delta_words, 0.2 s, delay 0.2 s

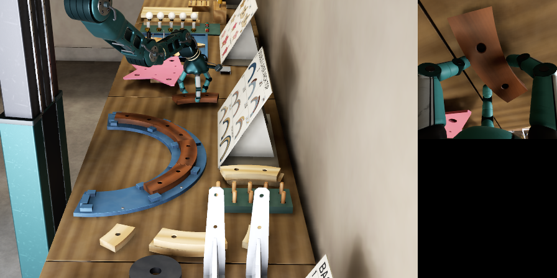R -34 899 2157, 0 100 0, -77 0 -64, 64, tips 0 -39 152, 37 22 152, -33 19 151. Base. Camera 1788, 1 45 89, 100 -2 0

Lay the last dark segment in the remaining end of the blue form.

R up 7 close 14t500504499i488493497m507497498 B500500500
